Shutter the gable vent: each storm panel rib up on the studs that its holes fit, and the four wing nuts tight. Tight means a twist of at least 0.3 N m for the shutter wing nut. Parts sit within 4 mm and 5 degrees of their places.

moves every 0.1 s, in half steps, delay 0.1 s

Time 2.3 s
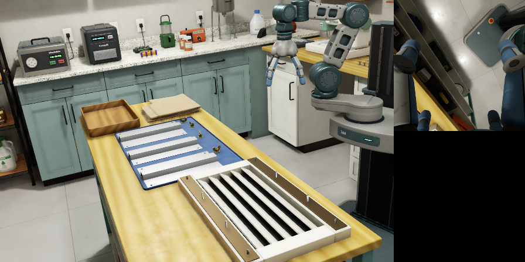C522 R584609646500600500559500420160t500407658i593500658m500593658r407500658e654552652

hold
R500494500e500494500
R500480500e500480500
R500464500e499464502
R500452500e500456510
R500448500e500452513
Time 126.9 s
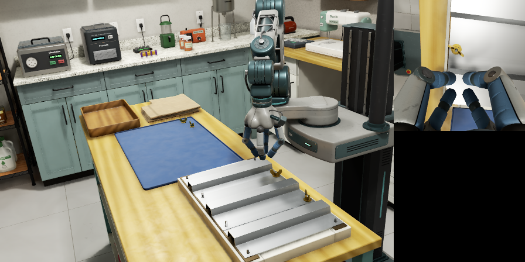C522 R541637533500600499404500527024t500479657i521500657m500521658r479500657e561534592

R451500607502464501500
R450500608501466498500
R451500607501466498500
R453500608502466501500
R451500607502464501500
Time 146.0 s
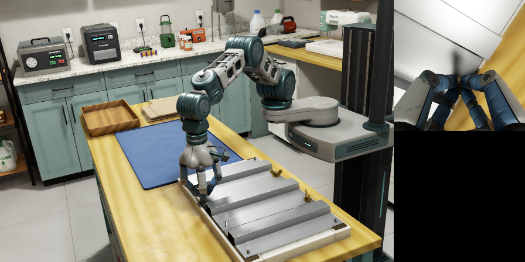C522 R491647496500600500400500503009t500486657i513500657m500515657r487500657e533559551

R498500499500610500500
R499500502500610500500
R500500500500612500500
R499500502500612500500
R499500502500610500500
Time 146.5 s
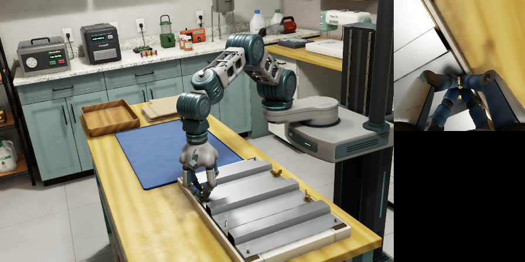C522 R491647496500600500448500585009t500486657i513500657m500515657r487500657e533557550

R499500502500610500500
R500500500500604500500e503498500
R500500500500566500500
R500500500500526500500
Rt500506497i491500495m500491495r511500494
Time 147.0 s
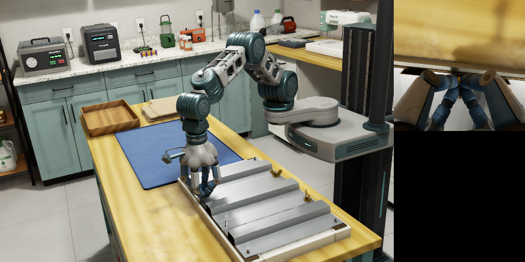C522 R491647496500600500532500595009t500487657i513500657m500515657r487500657e534556549

Rt500504498i493500496m500493496r509500495
hold
R499488502502494501500t500502499i496500498m500496498r505500498
R499468502502482501500t500501500i499500500m500499500r500500501
R500460500500456500500t500498500i502500500m500502500r498500500
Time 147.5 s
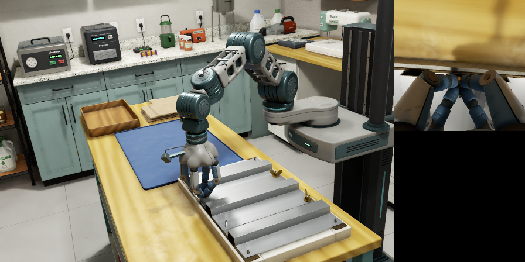C522 R491646496500600501531499595010t500486658i514500657m500515657r487500657e534556549

R500470500497420500500t500496500i504500500m500505501r496500500
R502492501500396500500t500493500i506500500m500506500r493500499
R500502500500388500500r494500500
R500502500500386500500i504500501
R500500500500384500500m500501500
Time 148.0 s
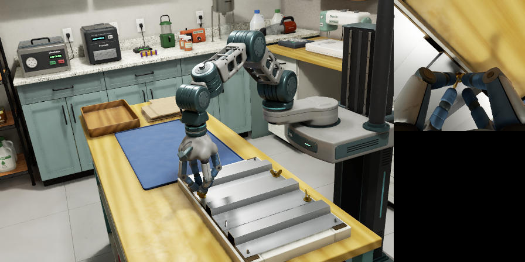C522 R491641496500600500454500589021t500480657i519500657m500520657r480500657e534555551

R500500500500386500500e494512508
R500500500500386500500
R499500502500386500500
R500500500500386500500
R500500500500386500500
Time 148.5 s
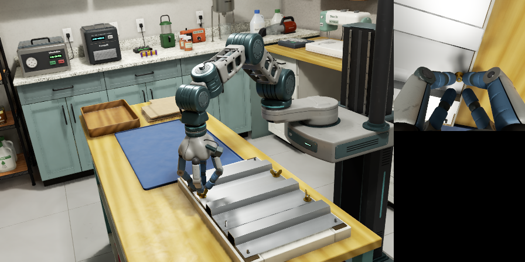C522 R491641496500600500400500506022t500479657i520500658m500520657r479500658e533557552

R502500501500386500500
R500500500500386500500
R500500500500386500500
R500500500500386500500e496512502
R500500500502384501500
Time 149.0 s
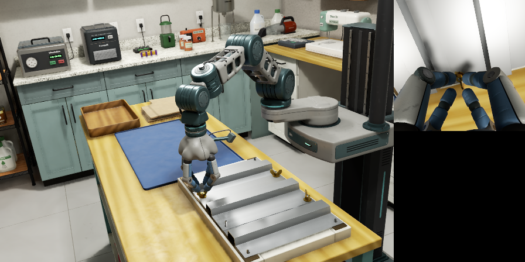C522 R491641496500600500444500417022t500479657i520500658m500520657r479500658e533558553

R500500500500384500500
R500500500500386500500
R500500500500386500500
R500500500500386500500
R500500500500386500500e499508504
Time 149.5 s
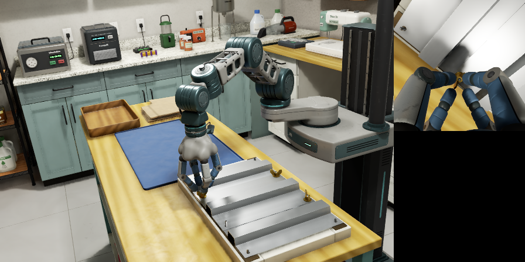C522 R491641496500600500543500410022t500479657i520500658m500520657r479500658e533560553

R500500500500386500500
R500512500499402502500
R502534501500432500500
R500538500500486500500t500505500i495500500m500496501r505500500
R500520500500550500500e497512500
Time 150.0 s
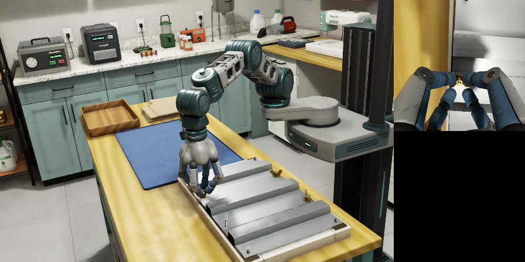C522 R491646496500600500595500468022t500479657i520500658m500520657r479500658e532563553

R500504500499594502500t500505500i495500500m500496500r505500500
R502498501500608500500t500505500i499500500m500494500r501500500
R500500500500610500500t500505500m500494499
R500500500500612500500t500505500m500495500
R500500500500612500500t500502498i494500497m500497498r506500497
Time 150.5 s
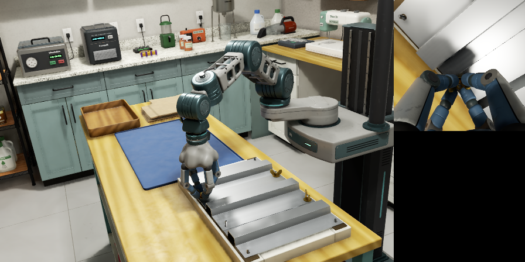C522 R491647496500600500539500408009t500486658i518500658m500514658r482500658e532563553

R500502500500610500500t500505496i489500495m500492495r511500495
R500502500500610500500t500507495i485500493m500488493r515500493
R500500500500610500500m500488493e500498497
R500498500500610500500t500508496i488500494r512500494
R500498500500610500500i489500495
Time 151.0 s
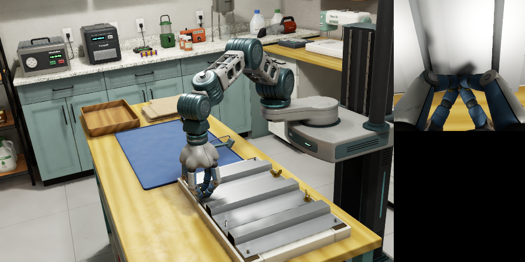C522 R491647496500600500444500417008t500487657i514500657m500514657r485500657e532561552

R500500500498612499500
R500498500498612499500
R500498500500610500500e502498501
R500500500500610500500
R499500502500610500500
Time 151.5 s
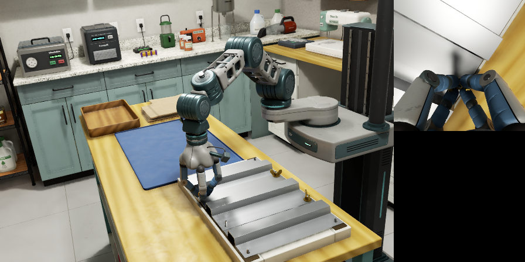C522 R491647496500600500400500503008t500487657i514500657m500514657r485500657e532560551

R500500500500610500500
R500500500500610500500
R500500500500610500500
R500500500500612500500
R500500500500612500500m500488494r510500495e501498498
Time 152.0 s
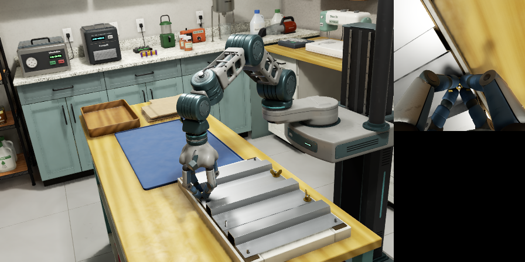C522 R491647496500600500448500585008t500487657i514500657m500514657r485500657e533558550

R500500500500610500500
R500500500500610500500
R500500500500586500500
R500500500500544500500
hold
